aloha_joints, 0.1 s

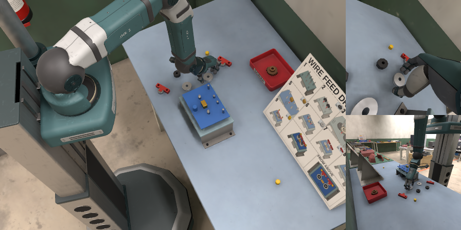R joints -33 81 98 -36 0, 471 279 872, 0 0 -100, 84 54 0, 51, tips 15 14 124, 24 80 125, 6 80 126. Torso joints 937. Base. Camera 315 -617 2138, -1 51 -86, 98 -18 -12
[-0.567, 1.421, 1.708, -0.632, -0.005, 0.53, 0.015, 0.014, 0.124, 0.024, 0.080, 0.125, 0.006, 0.080, 0.126, 0.937, 0.000, 0.000, 0.000]

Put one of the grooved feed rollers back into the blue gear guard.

[-0.568, 1.437, 1.694, -0.637, -0.005, 0.53, 0.015, 0.014, 0.124, 0.024, 0.080, 0.125, 0.006, 0.080, 0.125, 0.937, 0.000, 0.000, 0.000]
